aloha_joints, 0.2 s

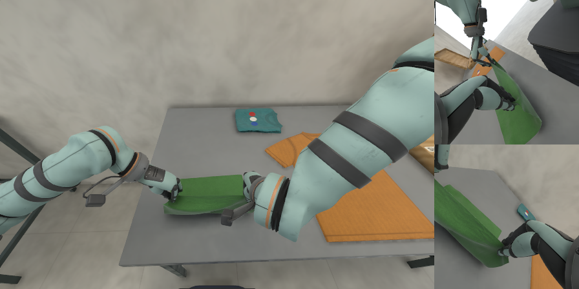R joints 138 42 -123 144 75 -74 161, 375 -80 108, 0 0 -100, 100 0 0, 0, tips 12 34 106, 18 42 105, 3 41 105. L joints 47 58 -28 131 116 -92 9, 374 121 108, 0 0 -100, -4 100 0, 0, tips 11 -37 105, 19 -46 106, 3 -41 105. Torso joints 188. Base. Head 0 35. Camera 184 0 507, 69 0 -72, 0 -100 0
[0.828, 1.009, -0.492, 2.282, 2.029, -1.601, 0.159, 0.00, 0.011, -0.037, 0.105, 0.019, -0.046, 0.106, 0.003, -0.041, 0.105, 2.410, 0.729, -2.140, 2.514, 1.311, -1.296, 2.805, 0.00, 0.012, 0.034, 0.106, 0.018, 0.042, 0.105, 0.003, 0.041, 0.105, 0.188, 0.000, 0.000, 0.000, 0.001, 0.612]

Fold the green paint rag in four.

[0.828, 1.010, -0.492, 2.284, 2.028, -1.601, 0.161, 0.00, 0.014, -0.052, 0.100, 0.017, -0.033, 0.102, 0.004, -0.039, 0.103, 2.410, 0.730, -2.139, 2.516, 1.311, -1.298, 2.806, 0.00, 0.014, 0.050, 0.100, 0.017, 0.031, 0.100, 0.004, 0.037, 0.104, 0.189, 0.000, 0.000, 0.001, 0.003, 0.612]
